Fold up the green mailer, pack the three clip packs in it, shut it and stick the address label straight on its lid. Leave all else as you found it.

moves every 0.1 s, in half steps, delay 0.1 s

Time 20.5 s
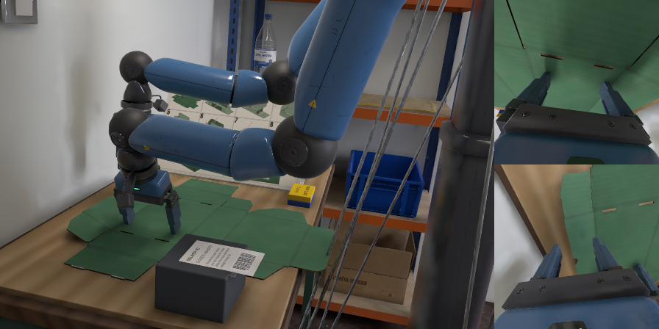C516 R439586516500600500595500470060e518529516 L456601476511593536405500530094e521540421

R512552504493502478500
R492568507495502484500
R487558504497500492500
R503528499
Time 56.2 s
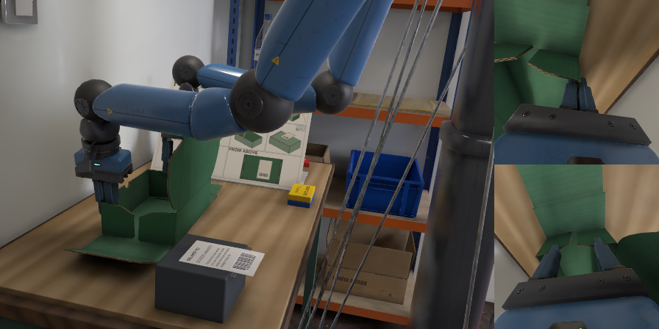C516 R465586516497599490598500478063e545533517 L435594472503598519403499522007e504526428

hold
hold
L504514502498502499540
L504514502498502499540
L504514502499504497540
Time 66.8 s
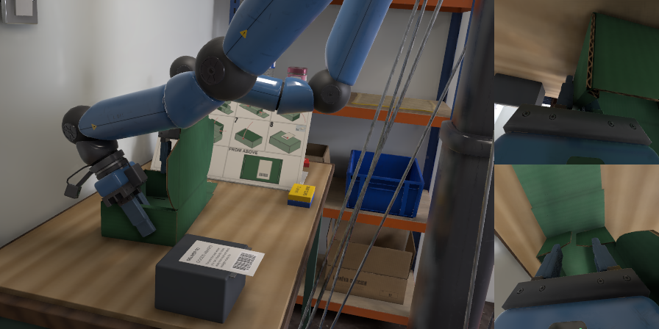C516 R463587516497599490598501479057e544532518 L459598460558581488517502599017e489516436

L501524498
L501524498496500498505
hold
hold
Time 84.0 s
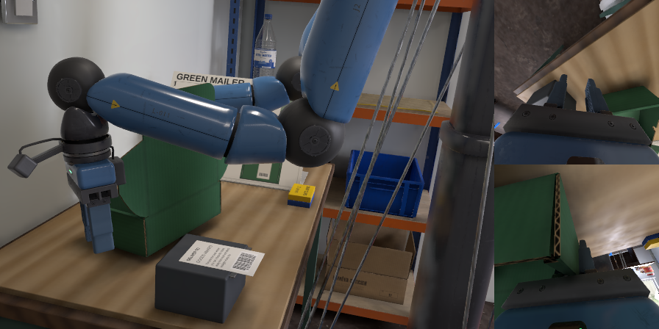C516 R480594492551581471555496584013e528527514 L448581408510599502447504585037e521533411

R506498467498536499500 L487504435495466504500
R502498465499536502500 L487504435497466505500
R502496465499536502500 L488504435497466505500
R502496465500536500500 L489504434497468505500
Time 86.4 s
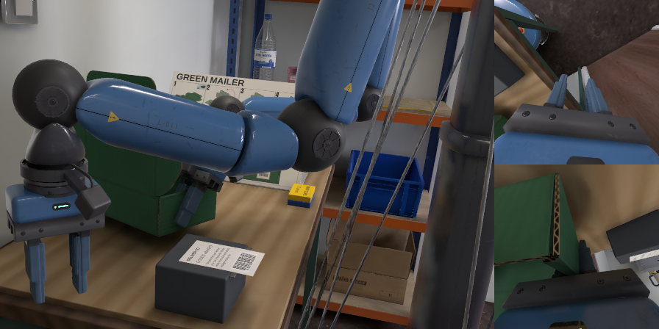C516 R470590455466581452578496438013e563535515 L447579374500600499417499444037e520533404

R480498494499520502500 L509494505502466501500
R494498499499506502500 L509492505502464501500
L509492505500464500500
R502498501 L509494505500466500500
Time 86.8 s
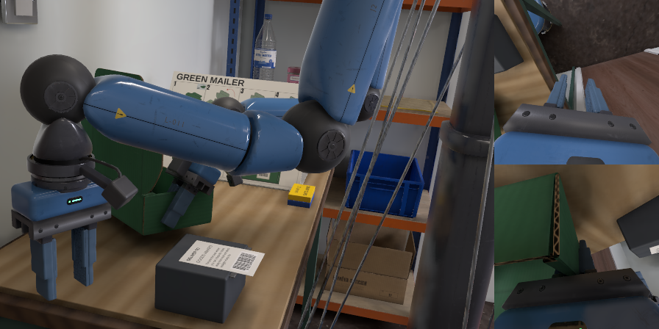C516 R465590454457581460564496423013e561535514 L449577374499600500438500422037e522533404

L505496503500480500500
hold
hold
L500500500501500498500
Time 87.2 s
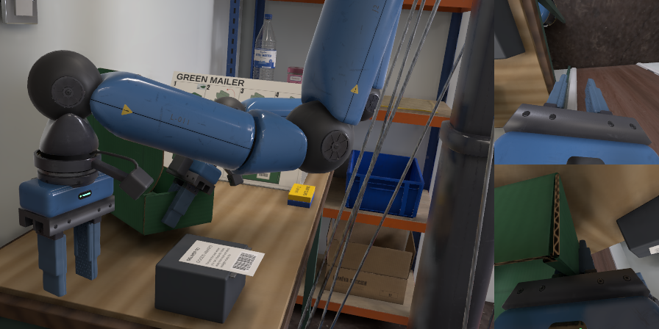C516 R465590454457581460564496424013e561535514 L450576375499600500451499413037e523533405

hold
hold
R503500499
hold
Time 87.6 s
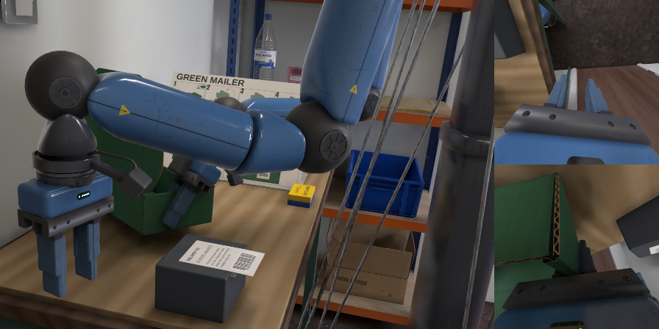C516 R465590454457581460564496424013e561535514 L450577375500600500451500413037e522533405

hold
hold
B499499501
B495494503
B488488505
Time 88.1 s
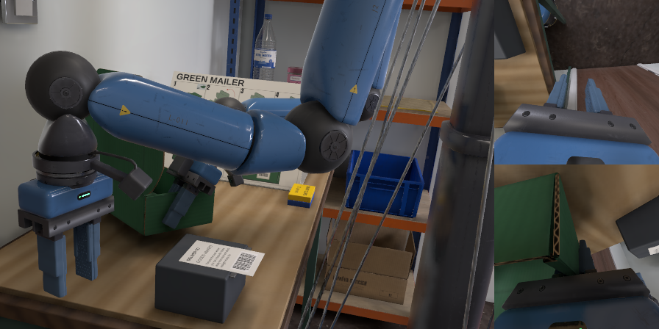C516 R465590453457581460565496424013e561535514 L450577375500600500451500413037e523533405

B482481507
L507494504499500502500 B477476509
B472471511
B468467512
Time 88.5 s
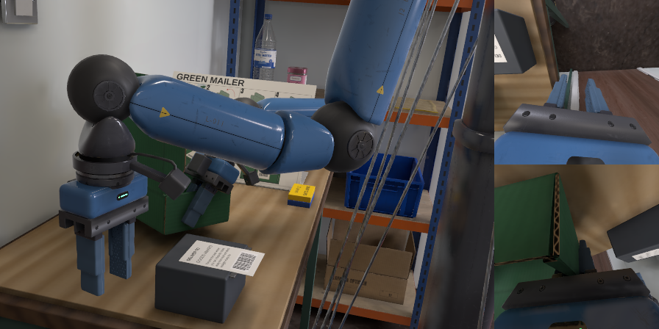C516 R476590457458581459566496425013e569535519 L462577378500600500453500411037e532533409

B466463513
B465462514
B464461515
B464461515
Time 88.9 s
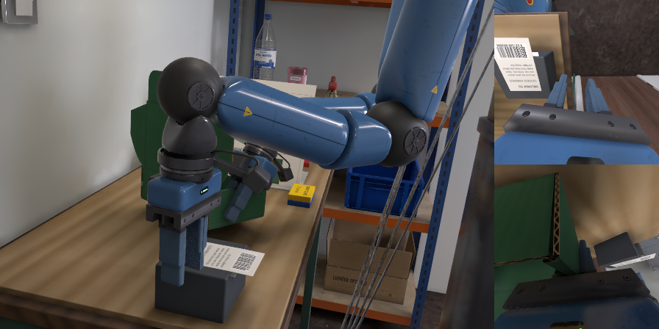C516 R495590466460581457569496428013e584535531 L485577386500600500457500410037e553533419

B465462514
B467465513
B470468512
B474472511
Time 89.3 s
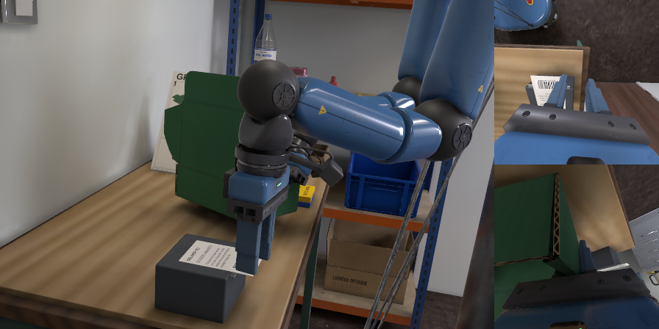C516 R514590475461581455572496431013e600535544 L507576395500600500461500408037e573533431

B479477509
B484483507
B489489504
B495495502
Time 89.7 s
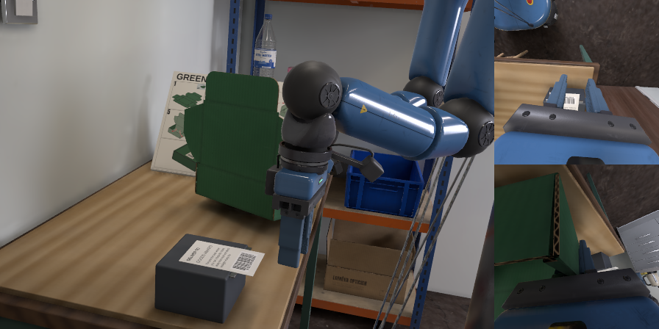C516 R524590481463581454574496433013e610535552 L520576401500600500463500407037e586533439

hold
hold
hold
hold
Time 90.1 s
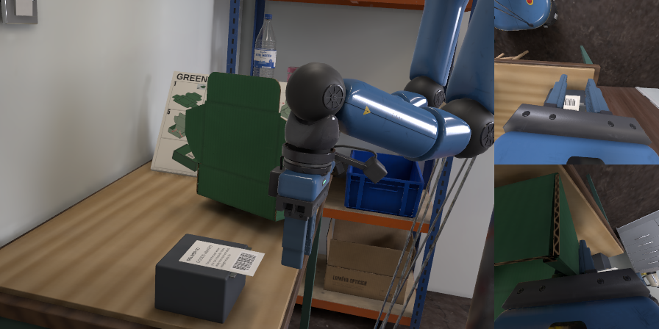C516 R524590480463581454574496433013e611535553 L520577400500600500464500407037e588533440

hold
R483504507499512502500
R462510512499526502500
R452514514502530501500
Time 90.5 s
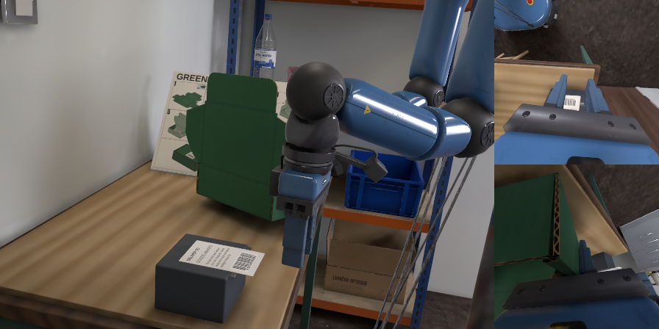C516 R522591482460580456570496428013e610535553 L520576401500600500464500407037e588533440

R452514514502528501500
R457516514502526501500
R463518515502524501500
R478522511500514500500
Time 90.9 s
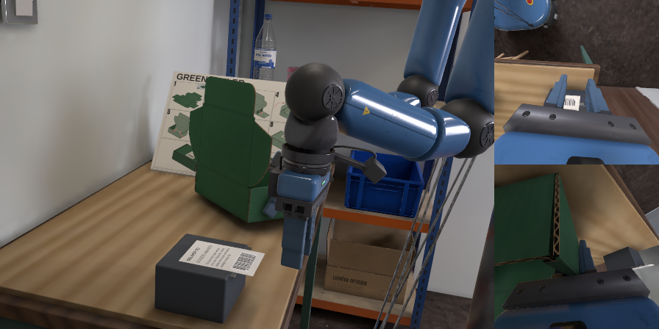C516 R512595484452581466553497415013e606534550 L520577401500600500464500407037e588533440

R491526504500506500500
R499518502
hold
hold
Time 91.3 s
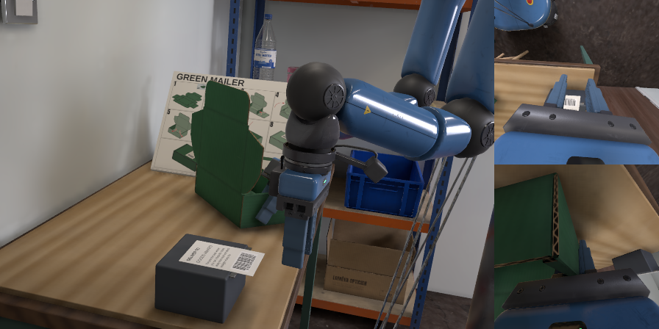C516 R509598486450582470549498413013e603534548 L520576401500600500464500407037e588533440

R500504500495500502523
hold
hold
hold
hold
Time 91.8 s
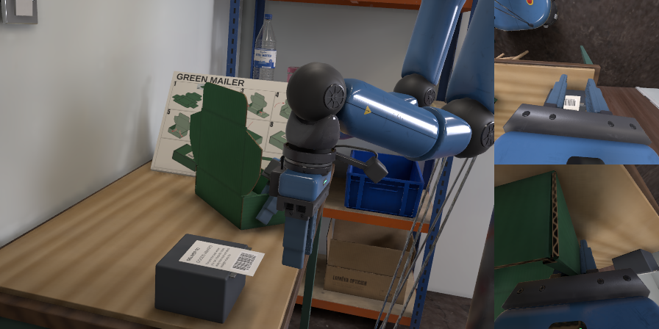C516 R510599486450581470549498413024e603534548 L520577401500600500464500407037e588533440

hold
R502480501 L509504522501494498506
R503438499500498500500 L526510563501482494500
R508410506500498500504 L540514593503472490511
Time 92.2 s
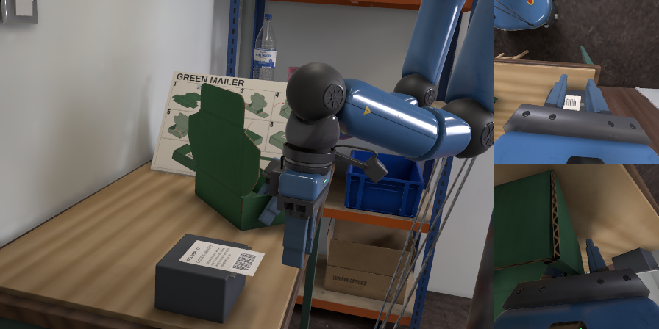C516 R510597486450581469549497413036e604534548 L521577402500600500465500406037e589533441

R518414523499500497500 L545516600503470490500
R527434543501504494515 L545516600503470490517
R538456565504510488500 L543516599503470490500
R549470579503512486515 L542516598505470491506
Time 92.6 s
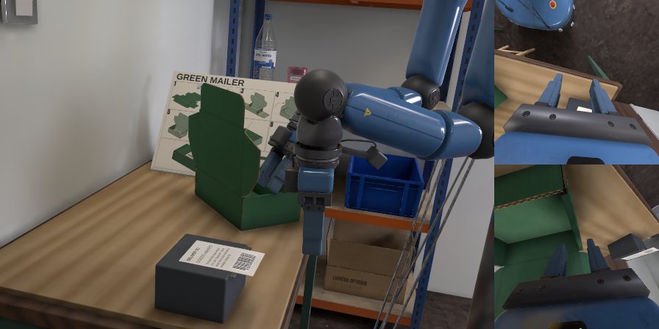C516 R513580491452582470548496413047e608535552 L530580423507600502486503401054e600535448

R552476587503514486500 L541518600505470491500
R555480589506514485509 L542518601505470491506
R561482588508514484500 L542516601505472491500
R564486585510512485505 L542516601505470491506
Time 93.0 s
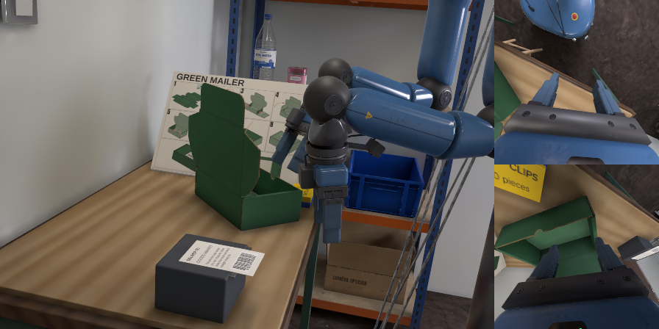C516 R523574506457587475540494409068e619535558 L538584442513599506507505400065e611535450

R568492582513512484500 L540516602505470491500
R574496579516510481500 L535512602504470493504
R580500575517508480500 L529508601500470496500
R585504571519508481500 L520502600498470499500
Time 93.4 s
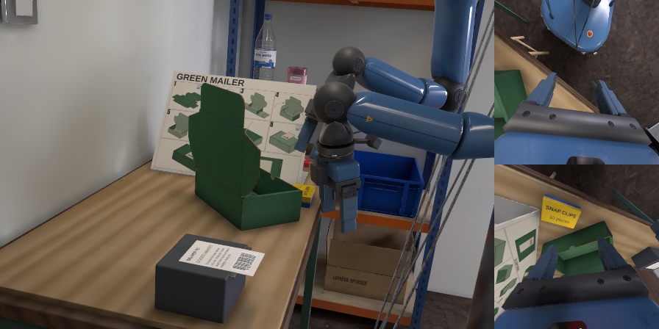C516 R539572526468594488530498405076e631534563 L548587467517598511532505405076e617534447

R588506570522508480500 L511496600495470504500
R589506571522506480500 L499490601491470509500
R589506571522506480500 L493484600490470511500
R590506569523506478500 L486484596489470512503
